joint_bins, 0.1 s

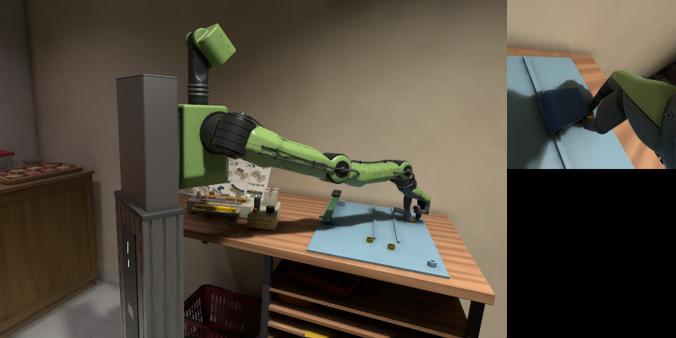R joints 67 15 24 -54 9, 768 -352 845, 3 -1 -100, 93 -36 3, 8, tips 15 31 125, 15 63 126, 7 44 74, -10 40 66. Torso joints 612. Base. Camera -402 -867 1235, 60 77 -20, 79 -61 4

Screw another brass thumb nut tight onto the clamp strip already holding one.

128 128 129 128 128 0 128 129 128 128 127 128 128 128 128 128 128 128 128 128 128 128
